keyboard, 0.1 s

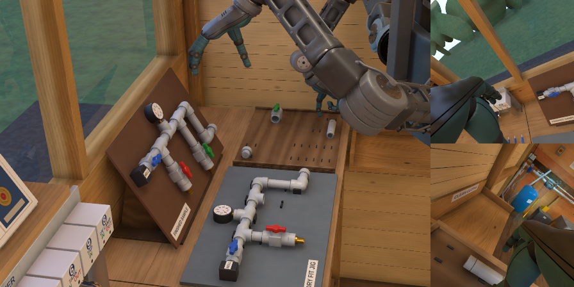R 350 1024 2080, -1 100 -1, 97 1 -24, 43, tips 15 7 125, 14 87 125, 6 43 74, -10 40 66. L -15 554 1398, 0 100 0, 100 0 10, 96, tips 15 12 123, 21 -106 124, 4 -106 125, -13 -107 122. Base. Camera 1107, -2 47 88, 100 5 0

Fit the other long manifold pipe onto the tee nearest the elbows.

R> f1
